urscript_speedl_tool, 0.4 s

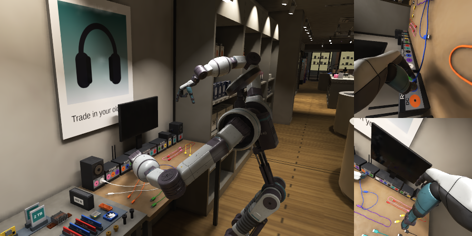R 67 326 1907, 0 100 0, -86 0 51, 85, tips 21 -14 152, 22 129 153, 8 55 93. L -321 776 1673, -62 65 45, -49 13 -86, 2, tips 18 -41 153, 25 -72 156, 9 -56 79. Base. Camera 835, 0 24 97, 100 -1 0

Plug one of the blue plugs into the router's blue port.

speedl(in_tool([0.000, 0.000, 0.000, 0.00, 0.00, 0.00]), a=5) # right
rq_move(71) # right
set_thumb([0.000, 0.000, 0.000]) # right
set_index([0.000, 0.000, 0.000]) # right
set_middle([0.000, 0.000, 0.000]) # right
speedl(in_tool([-0.005, 0.008, 0.005, -0.02, 0.00, 0.01]), a=5) # left
rq_move(255) # left
set_thumb([0.000, 0.000, 0.000]) # left
set_index([0.000, 0.000, 0.000]) # left
set_middle([0.000, 0.000, 0.000]) # left
set_base([0.000, 0.000, 0.000])
